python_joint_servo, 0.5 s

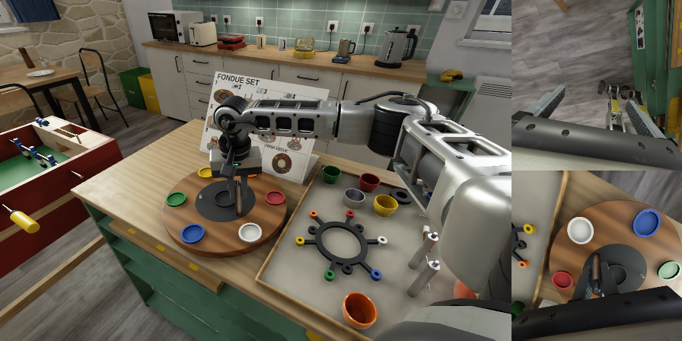R joints 79 47 -86 86 -97 86 -115, 497 -259 101, 0 0 -100, 44 90 0, 17. L joints 117 78 -94 121 -73 106 -135, 330 330 287, 0 0 -100, 0 -100 0, 110. Torso joints 439. Base. Head -34 37. Camera 111 -49 506, 66 -45 -61, -56 -83 0
right.servo_j([1.378, 0.819, -1.493, 1.507, -1.696, 1.503, -1.999])
right.gripper.move(0.017)
left.servo_j([2.042, 1.367, -1.636, 2.110, -1.278, 1.858, -2.358])
left.gripper.move(0.110)
torso.move(0.439)
base.move(0.000, 0.000, 0.000)
head.move(-0.599, 0.651)

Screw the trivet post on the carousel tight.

right.servo_j([1.351, 0.817, -1.453, 1.510, -1.719, 1.527, -0.903])
right.gripper.move(0.000)
left.servo_j([2.043, 1.368, -1.636, 2.110, -1.278, 1.858, -2.357])
